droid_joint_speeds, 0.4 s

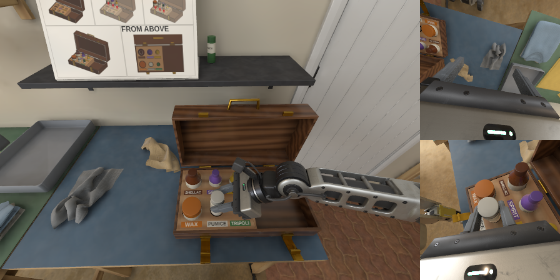R joints 48 50 -83 123 -113 37 -18, 323 -19 116, 9 73 -67, 99 -11 0, 38. L joints 168 87 -136 120 109 -115 37, 291 385 382, 0 0 -100, -3 100 0, 110. Torso joints 484. Base. Head 0 45. Camera 121 0 559, 71 0 -71, 0 -100 0

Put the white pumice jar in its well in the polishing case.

[-0.04, -0.02, -0.02, -0.06, -0.02, -0.04, -0.04, 0.69, 0.00, 0.00, 0.00, 0.00, 0.00, 0.00, 0.00, 0.00, 0.000, 0.000, 0.000, 0.000, 0.00, 0.00]
